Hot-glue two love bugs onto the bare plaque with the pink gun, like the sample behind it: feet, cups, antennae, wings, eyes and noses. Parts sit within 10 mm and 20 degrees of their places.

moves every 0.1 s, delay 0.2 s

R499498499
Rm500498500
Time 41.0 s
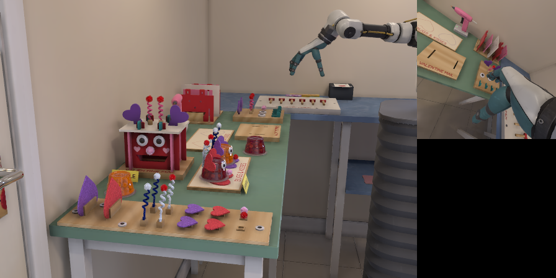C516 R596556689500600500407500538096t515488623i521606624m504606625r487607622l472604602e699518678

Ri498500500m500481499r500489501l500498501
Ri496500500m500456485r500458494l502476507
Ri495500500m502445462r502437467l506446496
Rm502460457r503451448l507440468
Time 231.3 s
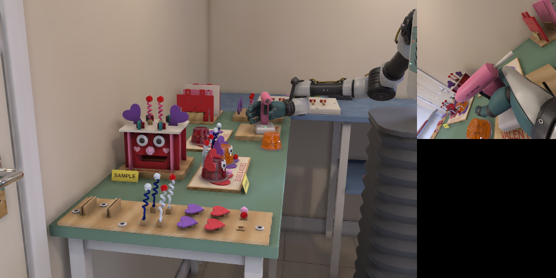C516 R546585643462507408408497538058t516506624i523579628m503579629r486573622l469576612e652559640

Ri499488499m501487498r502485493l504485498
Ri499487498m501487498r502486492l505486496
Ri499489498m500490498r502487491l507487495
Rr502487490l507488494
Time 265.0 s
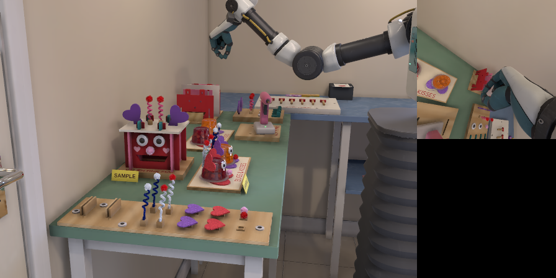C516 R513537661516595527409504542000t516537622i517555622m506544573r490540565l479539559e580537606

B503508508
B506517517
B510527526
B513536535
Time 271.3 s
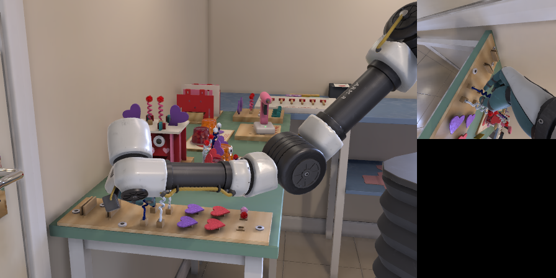C516 R467596467547571553414521548006t515532625i515562626m506544574r490540566l479539559e541568449

Rt500503499i500497499
Rt501507497i501493497m500500499r500500499l500500499
Rt501511496i502489496m500500497r500500497l501500497
R501497500t501512496i502489496
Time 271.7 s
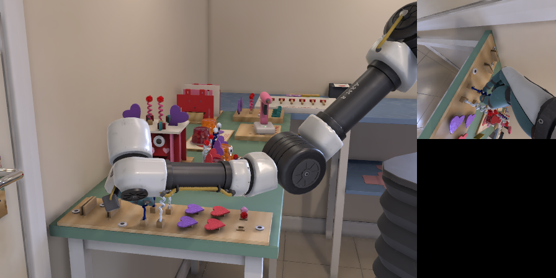C516 R467596467547571553414520548002t515534625i516558626m506544574r490540566l479539559e541568449

R501490500i502488496m500500497r500500497l501501497
R501482500m500500497r500500497l501501497
R502478499m500500497
R502480499m500500497r500500497l500500498
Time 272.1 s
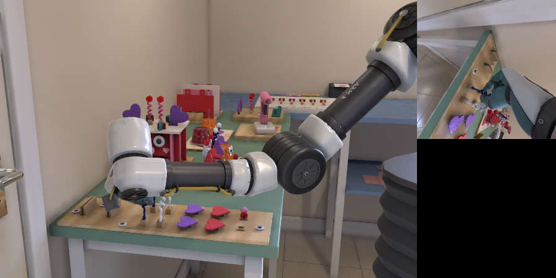C516 R466595468547571553414521548000t515536624i516557625m506544571r490540563l479539556e541568449

R502487500
R501493500i501490496m500500497r500501497l500500498
hold
Rm500500497r500501498l500501498
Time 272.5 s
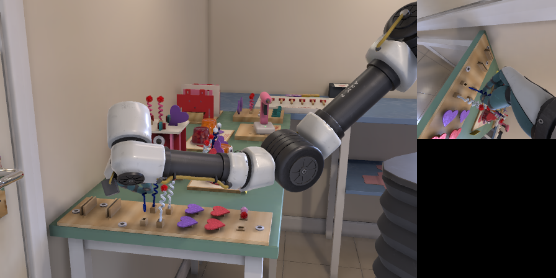C516 R467589467546571553414520547000t515536624i516556625m506544567r490540559l479540553e540567449

hold
R498492503497497502500m500501497r500501499l500501499
R492481510492492507500
R487465517486486512500
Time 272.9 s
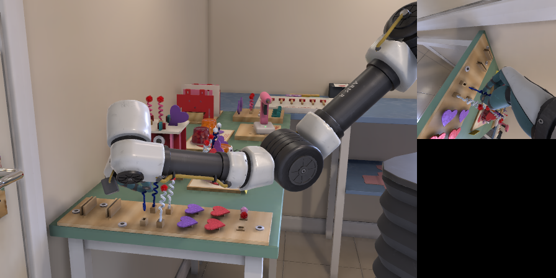C516 R467588467547571553414521547000t515536624i516556625m507544564r490541557l478541551e540567449

R485450519481481516500t502511497r499501499l500501500
R488438516478480518500
R493432511476481517500
R500433506475483513500
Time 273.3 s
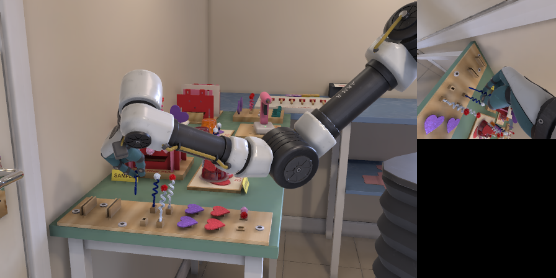C516 R461579472529583547406515531000t515537624i516556625m507545562r490542556l478541551e539568459

R508440505476487508500
R514448505478491504500
R518462507481494500500
R519476508485496497500
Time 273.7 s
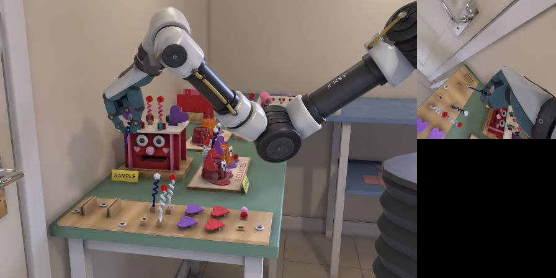C516 R459555475504597522400503506000t515537624i516556625m507545562r490542556l478542551e536560483

R515489506490498496500
R508495502
hold
hold
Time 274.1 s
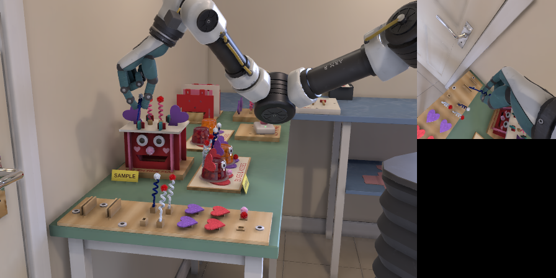C516 R466545477505600503400505498000t515537624i516556625m507545562r490542556l478542551e541545511

hold
hold
hold
R500498500
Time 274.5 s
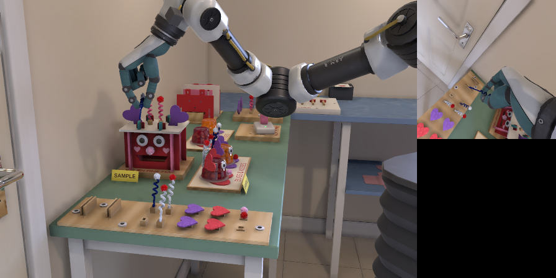C516 R466545477506600502400506498000t515537624i516556625m507545562r490542556l478542551e541545511

hold
hold
hold
hold
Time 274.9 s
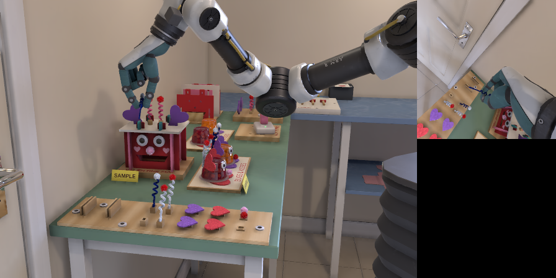C516 R465545477506600502400506498000t515537624i516556625m507545562r490542556l478542551e541545510

B499498500
B496496500
B494493500
B492490500
B490487500
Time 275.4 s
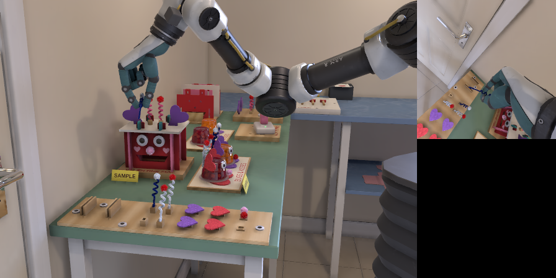C516 R465545478506600502400506498000t515537624i516556625m507545562r490542556l478542551e541545511

B488485500
B486483500
B484481500
B481479501
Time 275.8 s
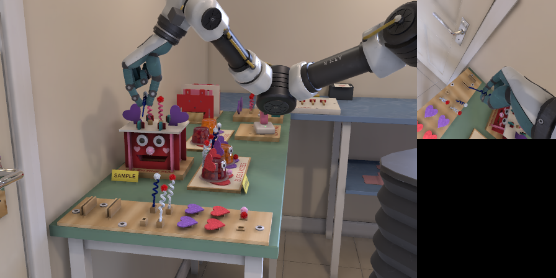C516 R466545484506600502400506498000t515537624i516556625m507545562r490542556l478542551e542545518

B480477501
B479474500
B477472500
B475471500
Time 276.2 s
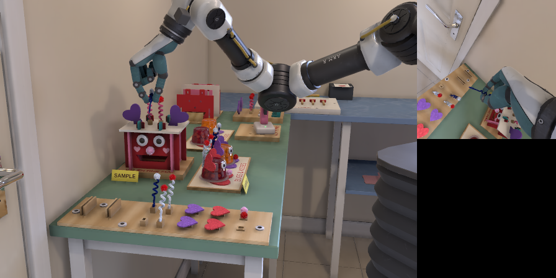C516 R469545495506600502400506498000t515537624i516556625m507545562r490542556l478542551e545545528

B474469500
B473467500
B472466500
B471465500
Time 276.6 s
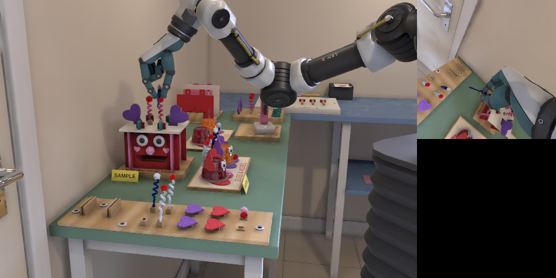C516 R472545510506600502400506498000t515537624i516556625m507545562r490542556l478542551e548545543

B470464500
B469463501
B469463501
B469462500
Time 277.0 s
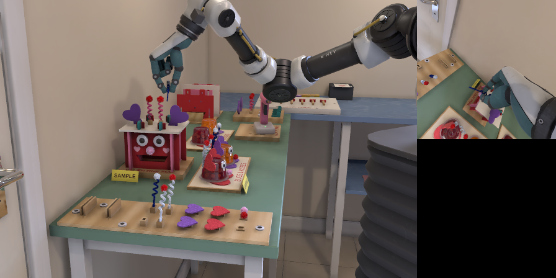C516 R476545531506600502400506498000t515537624i516556625m507545562r490542556l478542551e552545566

B469463500
B468462500
B468462500
B468462500
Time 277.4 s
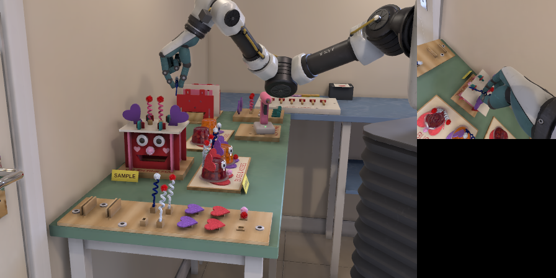C516 R479545548506600502400506498000t515537624i516556625m507545562r490542556l478542551e555545581

B469463501
B469463501
B470464500
B471465500
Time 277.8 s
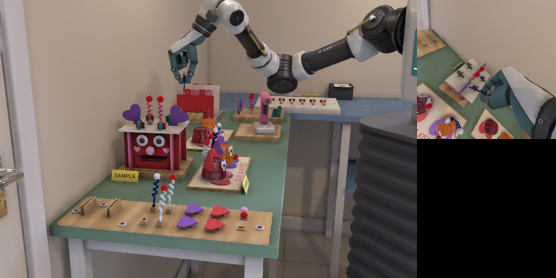C516 R483545568506600502400506498000t515537624i516556625m507545562r490542556l478542551e559545601

B473467500
B473468500
B474469500
B475470501
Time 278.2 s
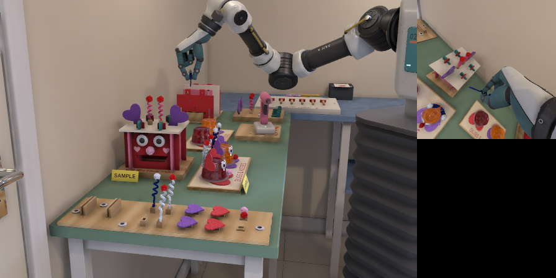C516 R487545586506600502400506498000t515537624i516556625m507545562r490542556l478542551e562545619

B477472501
B479475500
B481477500
B482478500
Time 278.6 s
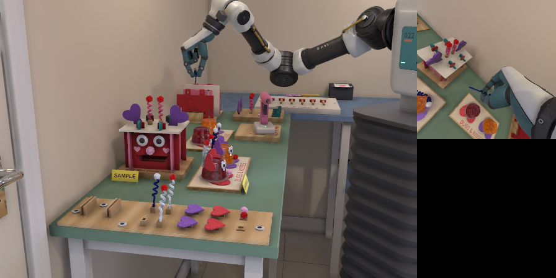C516 R490545601506600502400506498000t515537624i516556625m507545562r490542556l478542551e565545635

B484481500
B486483500
B488486500
B490488500
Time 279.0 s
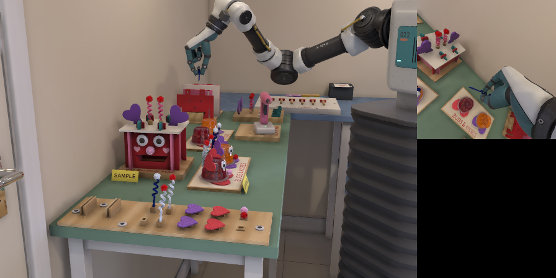C516 R492545613506600502400506498000t515537624i516556625m507545562r490542556l478542551e567545646

B492491500
B494493500
B497496500
hold
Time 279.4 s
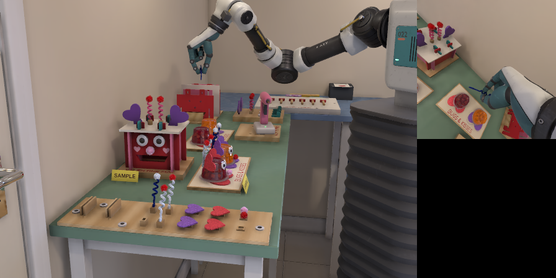C516 R494545619506600502400506498000t515537624i516556625m507545562r490542556l478542551e569545653

hold
hold
hold
hold
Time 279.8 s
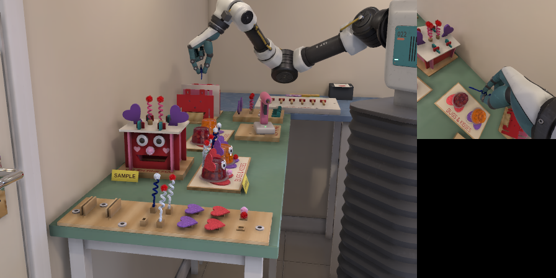C516 R494545620506600502400506498000t515537624i516556625m507545562r490542556l478542551e569545654

R500500501499500500500
R494509505496498496500
R486521512492496492500
R479535522486495490500
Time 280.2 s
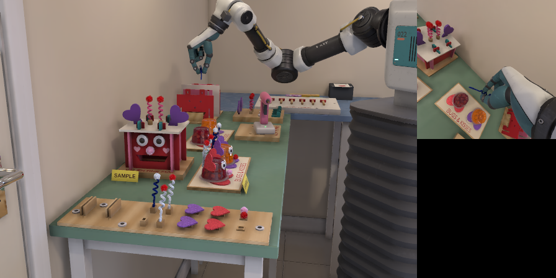C516 R493545620506600501400506498000t515537624i516556625m507545562r490542556l478542551e569545654

R476544531481494490500
R477549537481492496500
R479550537484489503500
R481551535489485512500
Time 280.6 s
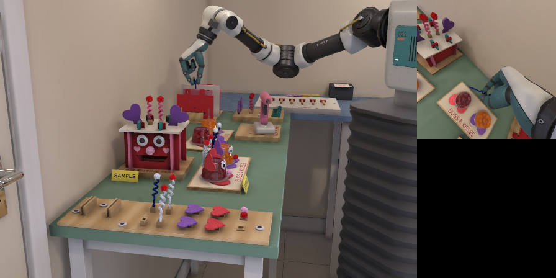C516 R486560629520597483402518488000t515537624i516556625m507545562r490542556l478542551e573540661

R481553532493482518500
R482554532494485523500
R485554531493490524500
R491547531491499521500
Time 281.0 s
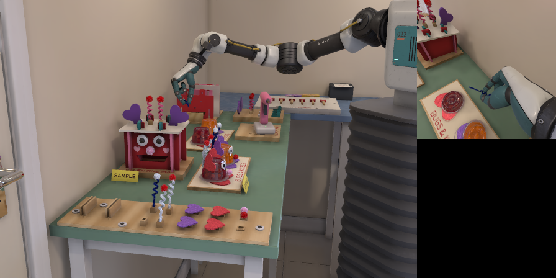C516 R479577640513595473405505470000t515537624i516556625m507545562r490542556l478542551e575539664

R497540527490506517500
R501531519493508510500
R502527509497505505500
R501520501
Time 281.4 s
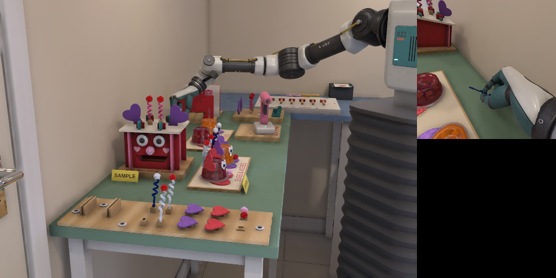C516 R473596651489592463409476466000t515537624i516556625m507545562r490542556l478542551e577544663

R501515498
R502506498500500500500
hold
hold
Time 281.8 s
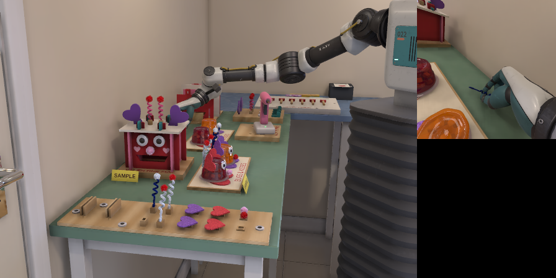C516 R472605654484590461409471471000t515537624i516556625m507545562r490542556l478542551e576547660

R502498499
hold
hold
hold
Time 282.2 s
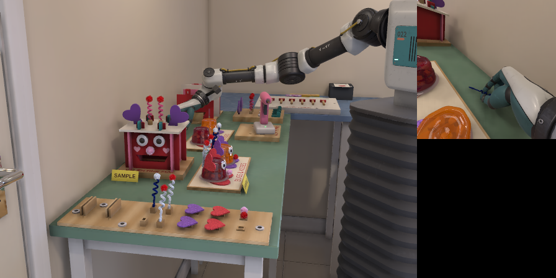C516 R473606654484590460409471471000t515537624i516556625m507545562r490542556l478542551e576548660

hold
R502498498
R503497497
hold
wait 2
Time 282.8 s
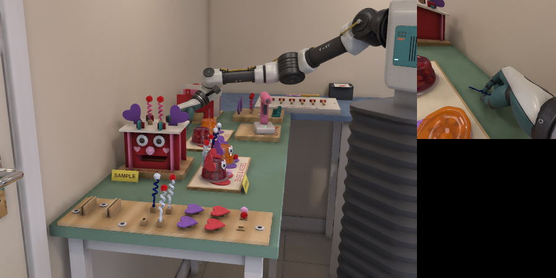C516 R473606654484590460409471471000t515537624i516556625m507545562r490542556l478542551e576548660

Rt501508497i501493498r500501500
Rt500503499i500498499r500501500
Rt500499500i500501500r500499500
Rt500497500i500503500r500499500
